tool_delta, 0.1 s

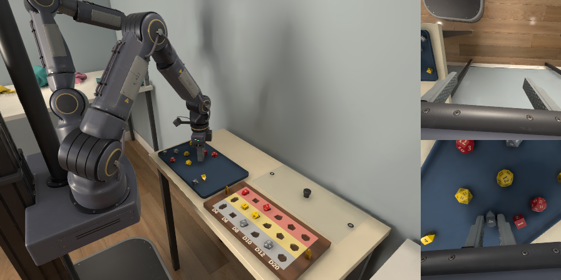R -50 558 853, 0 100 0, 13 0 99, 22. L -314 325 1130, 0 100 0, -53 0 85, 110. Base. Camera 1363, -1 49 87, 100 2 0

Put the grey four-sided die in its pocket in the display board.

R500501500500500500478 L500500500500500500500 B500500500
